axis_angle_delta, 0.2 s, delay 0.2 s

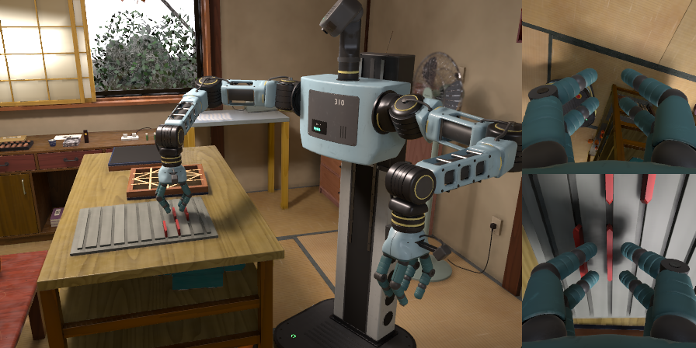R 502 -283 48, 1 0 -100, 92 -40 1, 24, tips 19 -20 131, 19 20 131, -19 20 131, -19 -20 131. L 424 483 89, 0 5 -100, 99 -14 0, 24, tips 19 20 131, 19 -20 131, -19 -20 130, -19 21 131. Base. Camera 1133 915 587, -60 -74 -31, -77 63 0

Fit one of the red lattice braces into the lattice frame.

right position: 0.0 0.0 -1.9; rotation: 0.58 0.82 0.02 0.5; gripper: 1.3; thumb: 0.0 0.6 0.0; index: 0.0 -0.5 0.0; middle: 0.0 -0.5 0.0; ring: 0.0 0.5 0.0
left position: 0.0 0.0 0.0; gripper: 2.4; thumb: 0.0 0.0 0.0; index: 0.0 -0.1 0.0; middle: 0.0 0.0 0.0; ring: 0.0 0.0 0.0
base: 0.0 0.0 0.0
